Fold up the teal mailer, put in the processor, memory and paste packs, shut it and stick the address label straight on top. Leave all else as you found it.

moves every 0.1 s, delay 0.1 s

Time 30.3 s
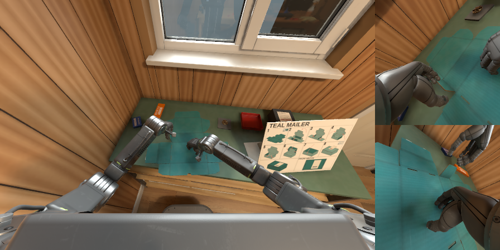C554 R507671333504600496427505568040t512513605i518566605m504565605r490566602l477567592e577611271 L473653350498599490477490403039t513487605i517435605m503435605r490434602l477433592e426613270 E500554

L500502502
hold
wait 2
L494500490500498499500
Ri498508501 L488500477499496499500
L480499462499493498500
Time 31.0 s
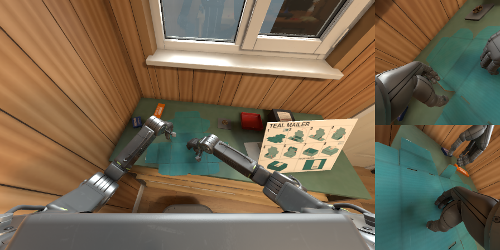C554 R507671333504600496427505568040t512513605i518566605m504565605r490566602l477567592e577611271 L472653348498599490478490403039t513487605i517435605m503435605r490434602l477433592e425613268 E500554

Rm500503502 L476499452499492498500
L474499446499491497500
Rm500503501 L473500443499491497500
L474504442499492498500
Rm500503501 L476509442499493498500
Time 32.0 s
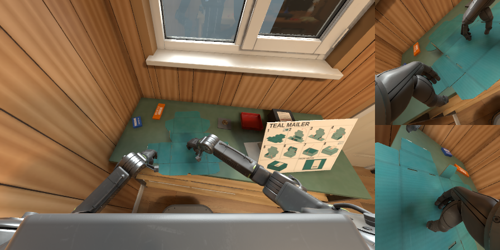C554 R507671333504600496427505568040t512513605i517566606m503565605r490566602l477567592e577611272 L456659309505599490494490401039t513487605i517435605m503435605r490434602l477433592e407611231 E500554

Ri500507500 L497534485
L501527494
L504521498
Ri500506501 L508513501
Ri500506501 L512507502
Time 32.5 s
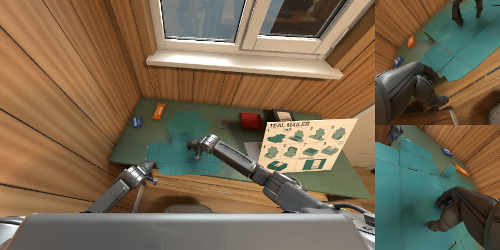C554 R507671333504600496427505568040t512513605i517566605m504565605r490566602l477567592e577611271 L454671302505599490494490401039t513487605i517435605m503435605r490434602l477433592e407610224 E500554

Rm500504501 L511503502
L509501502
L505499501
Ri500505501m499504501 L504497501i501499501
L503494501
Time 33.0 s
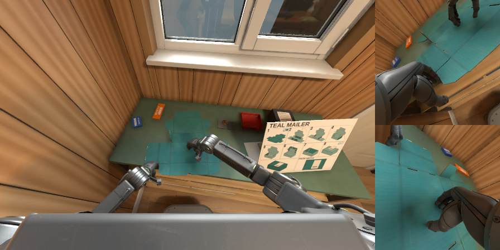C554 R507671333504600496427505568040t512513605i518566605m504565605r490566602l477567592e577611271 L457672302504599490494490401039t513487605i516436605m503435605r490434602l477433592e410612224 E500554

L504491501
L505488501i502499500
L506486501
L508484501
L508485501i503499500
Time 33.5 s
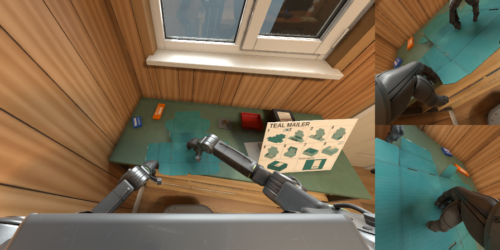C554 R507671333504600496427505568040t512513605i517566605m503565605r490566602l477567592e577611271 L458668302504599490494490401039t513487605i516435605m503435605r490434602l477433592e410612224 E500554

L499491501i503499500
L489500501
L485513501i503499501
Ri501504502 L487522501i500500501
L496522501i499501500
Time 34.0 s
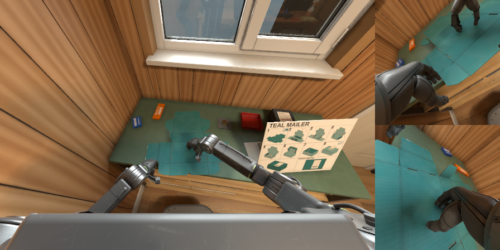C554 R507671333504600496427505568040t512513605i517566605m503565605r490566602l477567592e577611271 L456667302505599490494490401040t513487605i519434606m503435605r490434602l477433592e407610224 E500554

Rm500503502 L505515502
L510505502
L510497502
Ri500505500m500501501 L509490501
L509485501i500499500
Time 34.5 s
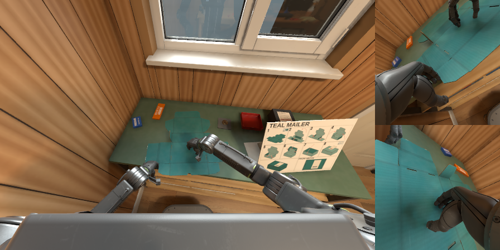C554 R507671334504600497427505568040t512513605i518565606m503567606r490566602l477567592e577611271 L457670302504599490494490401039t513487605i517436605m503435605r490434602l477433592e410612224 E500554

L511482501500502500500
Rm500501501 L513482502500504501500
Rm501501501 L516483502500507502500
Ri499506500 L520484502499509502500i502497500
L526487502499510502500
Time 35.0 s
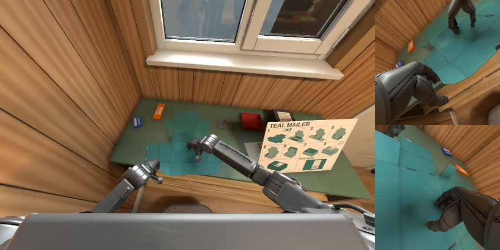C554 R508671334504600497427505568040t512513605i518565605m503566605r490566602l477567592e577611271 L461664302503599490491490401038t513487605i515437605m503435605r490434602l477433592e411612226 E500554

Rm501500501 L531491502499510502500i503496501
L535496502500510502500i503496501
L536502502500508502500i503497501
L536508502500506502500i503499500e522512513
Rm501499501 L534513502e523511510
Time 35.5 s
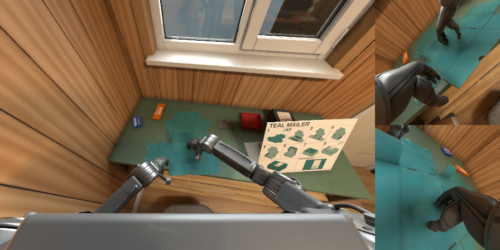C554 R507671333504600497427505568040t512513605i518565605m503567605r490566602l477567592e577611271 L471661303499600490480490403040t513487605i518433606m503435605r490434602l477433592e415615230 E500554

L529517502
L524519501i500501500
Rm501498502 L518518501
L512516501
Ri499506502 L507511501i499500500
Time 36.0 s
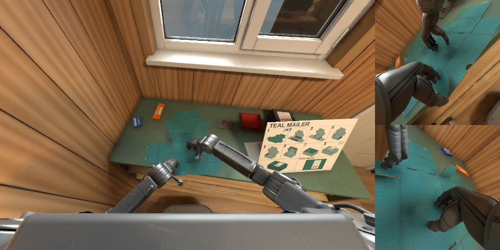C554 R507671333504600497427505568040t512513605i518565605m503567605r490566602l477567592e577611271 L482667303497599490477490403040t513487605i519434605m503435605r490434602l477433592e424619233 E500554

Ri498506502 L503505501i499500500
Rm501498502 L498493501i499500500
L493482501i499500500
Rm501497501 L486471501
Ri498506500 L482466501
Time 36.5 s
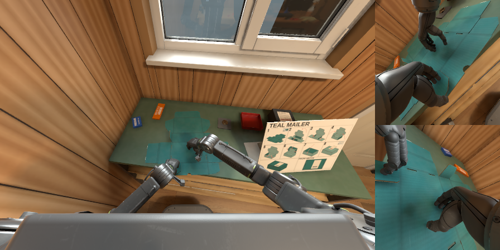C554 R507671334504600497427505568040t512513605i518565606m503566606r490566602l477567592e577611271 L483667303498599490477490403040t513487605i518435605m503435605r490434602l477433592e424619233 E500554

L478465501
Ri498507500m501497500 L478468500
L484477500
L491487501
Ri499507500
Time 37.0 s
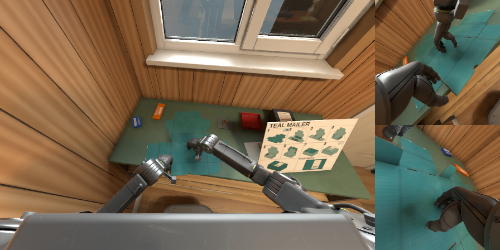C554 R507671333504600497427505568039t512513605i517564606m503565605r490566602l477567592e577611271 L475654303498599490477490403040t513487605i518435605m503435605r490434602l477433592e417616232 E500554

Ri499507500
hold
hold
hold
hold
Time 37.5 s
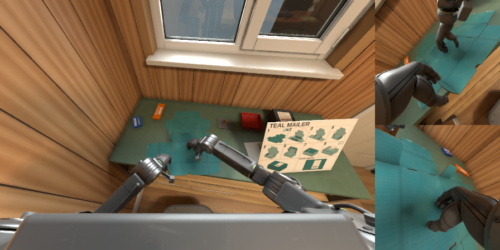C554 R507671333504600497427505568039t512513605i517565605m504565605r490566602l477567592e577611271 L474653303497599490477490403040t513487605i518435605m503435605r490434602l477433592e417616232 E500554

Rm500499501
Ri500507501 L501500501
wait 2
R507500498i500508501 L506500512501506499500
R510488497 L511500524502512498500
R516478494498504498500 L515500535503518498500
R520469490498507499500i499500500 L517499540504520498500
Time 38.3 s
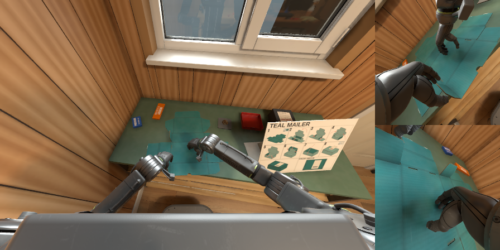C554 R510669332506600495428508569043t512513605i517572606m504564606r490566602l477567592e579610270 L477653308498600492467491406040t513487605i518435605m503435605r490434602l477433592e417616237 E500554

R528470479499513500500i500494500m500501500 L517499541504522498500
R536475469499518500500i500493500 L518499541504522497500
R541481463498522501500 L519501542504523497500
R543484461498524501500m500500499e536492457 L521506542503522498500
R544486461498525501500 L524519536501518500500
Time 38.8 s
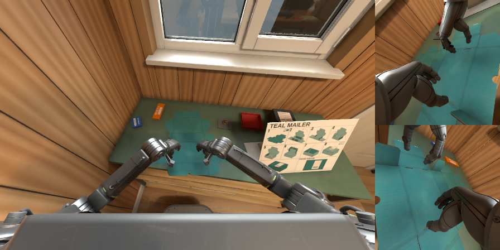C554 R523659321503600492446509583040t512513605i517566606m504565606r490566602l477567592e592609257 L484653324498600497441496420040t513487605i518435605m503435605r490434602l477433592e418615255 E500554

R544486460498525501500 L526531527499513502500
R544486460499525501500 L524536516498508503500
R544487460499524501500 L520536507497504503500
R543495462499523501500 L514530502498502502500
R540506466499520501500 L508525499
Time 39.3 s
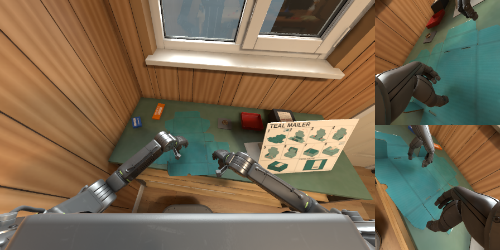C554 R540654306498599490476509597039t512513605i517565606m504565605r490566602l477567592e604602239 L492666332495600494432492428040t513487605i518435605m503435605r490434602l477433592e427615264 E500554

R531518475499515500500 L503520499
R520524485 L501516499
R511520493 L499510497
R505512497 L498505495
L497504492
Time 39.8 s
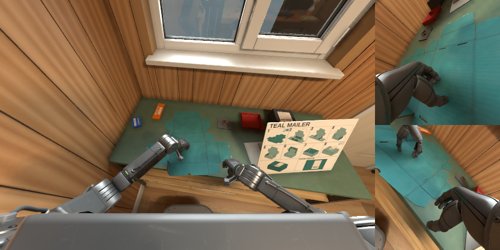C554 R548661300496599489488510599039t512513605i517565606m504565605r490566602l477567592e607599232 L493671332495600494431492428040t513487605i517435605m503435605r490434602l477433592e429616264 E500554

L497504490
L498504489
L498505489i501503500
L498508492i501504500
L499510494i502505500m500501500
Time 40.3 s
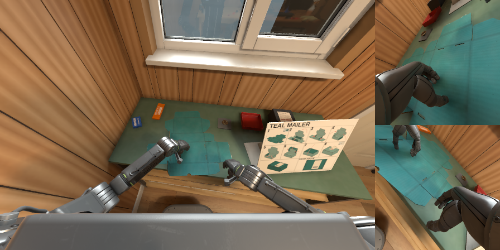C554 R548662300497599489489510599039t512513605i517565606m504565605r490566602l477567592e607599231 L493671329495600495432493427042t513487605i517431605m503434605r490434602l477433592e427616262 E500554

L499511495i502506500
Li502507500
Li502507501
Li502508501
hold
Li503508500m500499500
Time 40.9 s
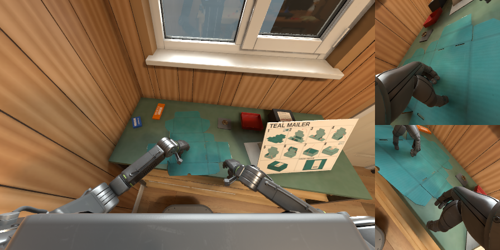C554 R548662300497599489489510599039t512513605i517565606m504565605r490566602l477567592e607599232 L493671330497600496432495427040t513487605i517433605m503435605r490434602l477433592e428616262 E500554

Li503509500
hold
R499500500
Li502510500
Li502510499
R499499500
Li502511499
hold
Li501508500
Li501507500
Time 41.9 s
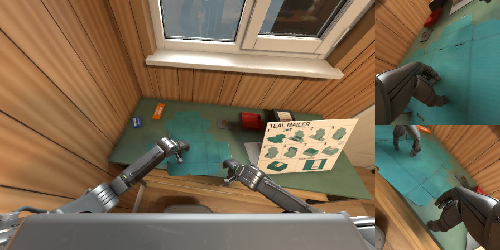C554 R548662300496599489489510599039t512513605i517565606m504565605r490566602l477567592e607599232 L493671330497600496432495427039t513487605i518436605m503435605r490434602l477433592e428616262 E500554

R500505502
R500513506 Lm500500501
R500520509
R500522510
R500521507 Li501506500
R497517504
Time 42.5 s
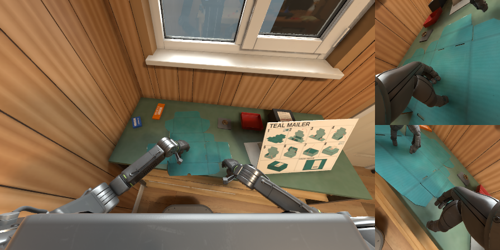C554 R548667303496599489489510599039t512513605i517565606m504565605r490566602l477567592e604602233 L493671330496600496432495427039t513487605i518436605m503435605r490434602l477433592e428616262 E500554

R494513501 Lm500499501
R489507500
R488503500
R490502499
R493501499i501501500 Li500505500
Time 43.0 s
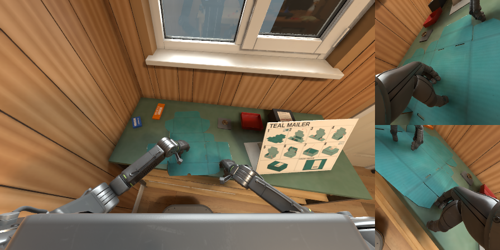C554 R546671304497599490489510599039t512513605i517564606m504565605r490566602l477567592e600605234 L493671330496600496432495427039t513487605i518436605m503435605r490434602l477433592e428616262 E500554

R495499499m499501501
R495496499i502502500
R495493499 Lm501499501
R495489499i502503500
R494486499i503503500 Li501501501
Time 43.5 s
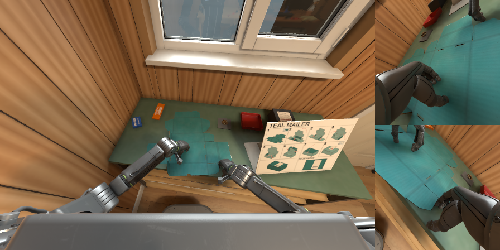C554 R544670304497599489489510599039t512513605i516563605m503566606r490566602l477567592e600605234 L493671330496600496432494427037t513487605i518438605m503436605r490434602l477433592e427616262 E500554

R493484499i503504500 Lm501497502
R490483500e503498505 Li500500501
R495486500i503504500m501500499 Li500499501
R506493500i504505501 Li500498501
R513506500 Li500497501m501496501
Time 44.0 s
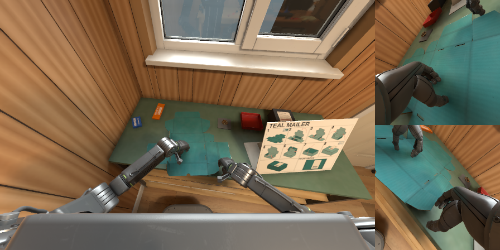C554 R543665304497599489489510599039t512513605i517564605m503565605r490566602l477567592e602604235 L493671330496600496432494427037t513487605i518438605m503436605r490434602l477433592e427616262 E500554

R515518501
R509523501i498499500 Li500497501
R499518500i497497500 Li500497501
R492509500 Li500496500
R490500500
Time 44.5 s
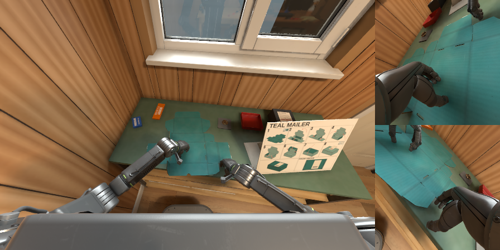C554 R547671304496599489489510599040t512513605i518566606m504565605r490566602l477567592e602604234 L493671330496600496431494427038t513487605i518438605m504435605r490434602l477433592e427616262 E500554

R491493500 Li500495500m500497501
R491487500
R491483500500499500500 L498510497i501495501
R489482500500497500500 Li501494501
R486482500500494499500
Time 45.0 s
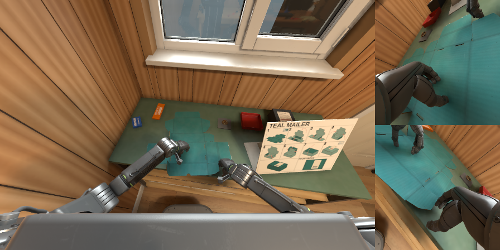C554 R544667304497599490489510599039t512513605i516565605m504565605r490566602l477567592e601605235 L493671330496600496431494427038t513487605i517437605m504435605r490434602l477433592e427616262 E500554

R482483500500492498500i502501500 Li501493502
R477485500500490498500i503501500 Lm500497503
R471489500500489498500i504502500 Li501492502
R467494500499490498500i504502500
R465498500500491498500i503502500 Li501491501
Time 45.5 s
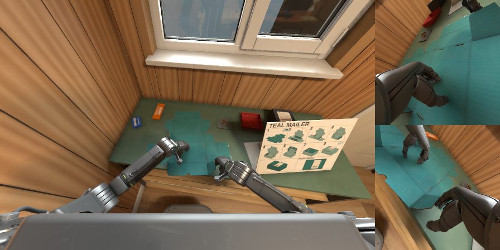C554 R538661304500600490480510597039t512513605i517564605m504565605r490566602l477567592e599606238 L493671330496600496431494427038t513487605i517437606m504435605r490434602l477433592e427616262 E500554

R464506500499493498500
R465510500 Li501491500m500498501
R468515500
R473518500 Li501490500
R479519500 Lm499499502
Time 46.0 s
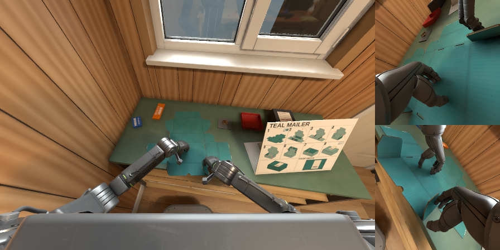C554 R525663304503599490472511595040t512513605i519566605m504565605r490566602l477567592e590613241 L493671330496600496431494428039t513487605i518437605m504434605r490434602l477433592e428616262 E500554

R485517500i499500500
R491514500 Li501490501
hold
R501500501i499500501 Li501489501
R505487501e509496503 Li501489500m499500502
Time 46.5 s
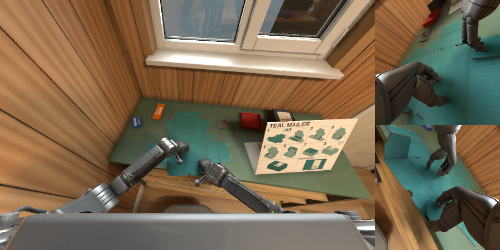C554 R519669304503599490472511595040t512513605i518565605m504565605r490566602l477567592e584616241 L493671330496600496431494428039t513487605i517436605m503434605r490434602l477433592e428616262 E500554

R511476502
R516467502 Li501488500
R520464501 Li501490500
R522465501i500500499
R520472501
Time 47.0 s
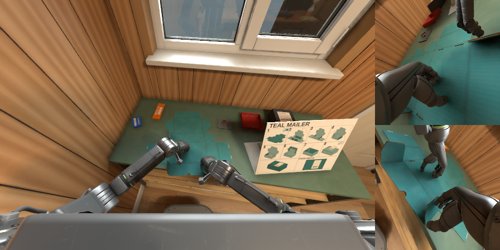C554 R524658304503599490472510595040t512513605i518565606m504565605r490566602l477567592e592612242 L493671329496600496431494428040t513487605i518434605m503434605r490434602l477433592e427616262 E500554

R513483501
R506492501 Li501493501
hold
Lm500500502
Li500494500m500500501
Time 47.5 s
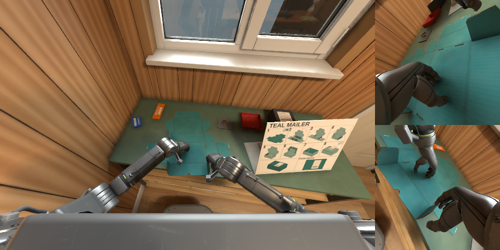C554 R528653304503599490472511595040t512513605i518565605m504565605r490566602l477567592e595610242 L493671330496600496431495428040t513487605i518433606m503435606r490434602l477433592e427616262 E500554

hold
hold
Li500495500
R500501501 Lm501500501
Li500495501
hold
Li499496501
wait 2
R507499511500503501500 Li499497501
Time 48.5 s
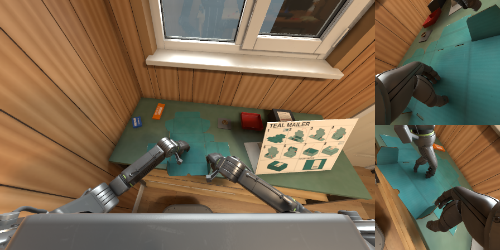C554 R528653304503599490472511595040t512513605i518565605m504565605r490566602l477567592e595610242 L493671330496600496431495428040t513487605i518433605m503435605r490434602l477433592e427616262 E500554

R516498522500506501500
R526498534500510502500
R532498543499512503500 Li499498501
R533501550500512503500 Li499498500
R530504554500511503500 Lm500499501
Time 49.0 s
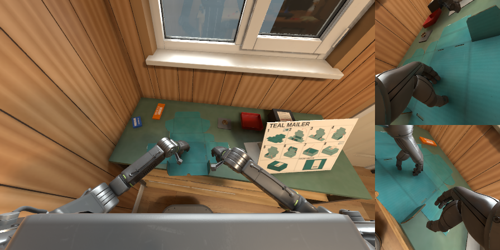C554 R536652314499599489481511598040t512513605i518565605m504565605r490566602l477567592e596608245 L493671330497600496431495428040t513487605i518434606m504435606r490434602l477433592e427616262 E500554

R524510557500508502500 Li499498500
R518514558
R514518559
R511520558 Li499499501
R509524552 Lm500498501
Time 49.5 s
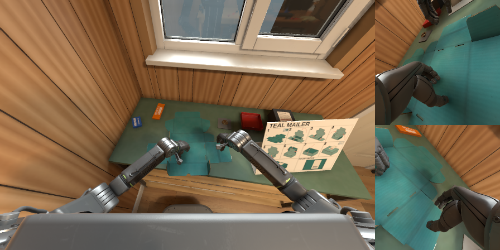C554 R545658339496599488489511599040t512513605i518565605m504565605r490566602l477567592e592608259 L493671329496600496431495428039t513487605i518434605m503436605r490434602l477433592e427616262 E500554

R507527544
R504530530
R501530517
R498526507 Li500499501m501497501
R496519502
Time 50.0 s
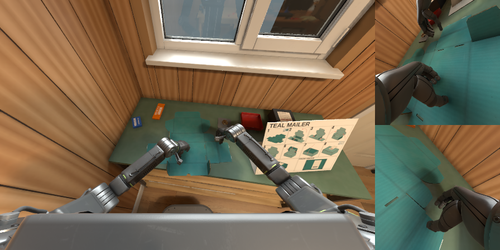C554 R547669351496599488489511599040t512513605i518565605m504565605r490566602l477567592e585609267 L493671329497600496431495428039t513487605i518434605m503436605r490434602l477433592e427616262 E500554

R491512500
R488507500 Li499500501m500497501
R488503500
R491502500m500500501e497500503 Li499500500m500496501
R494500500
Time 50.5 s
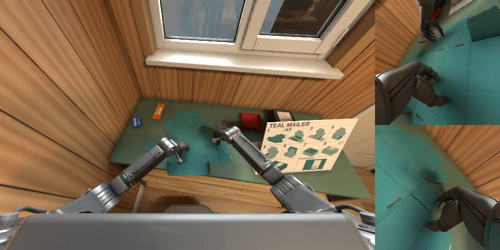C554 R544672351497599489490510599039t512513605i516565605m504564604r490566602l477567592e582610268 L493671330497600496431495428040t513487605i517434606m504435606r490434602l477433592e427616262 E500554

R495498500m500501501 Lm500496500
R495495499i502501501
R495492499 Li500500501
R493488499i502501501
R492485499 Li500500501
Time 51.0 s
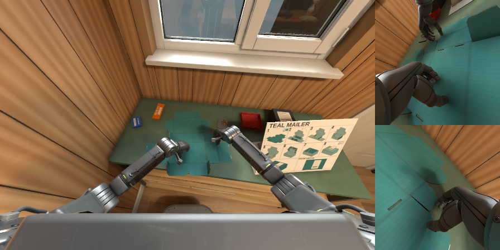C554 R543670351497599489490510599039t512513605i516564605m504565605r490566602l477567592e582610268 L493671329497600496431495428040t513487605i517435605m504434605r490434602l477433592e427616262 E500554

R490483499i503501500
R490484500i503501500
R499490500 Lm499498501
R509500500 Li501500501
R514513499i504501500
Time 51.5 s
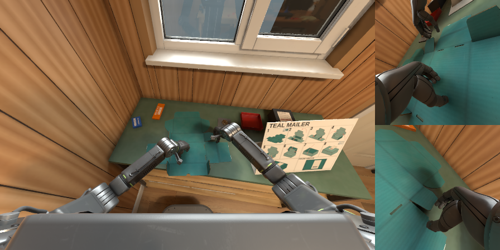C554 R542665351496599489490510599040t512513605i518565606m504565605r490566602l477567592e584609268 L493671329497600496431495428040t513487605i517435605m503434605r490434602l477433592e427616262 E500554

R513522499i501501500
R504521499i499500500 Lm500499502
R494514500
R490504500i499499500 Lm500500501
R490497500
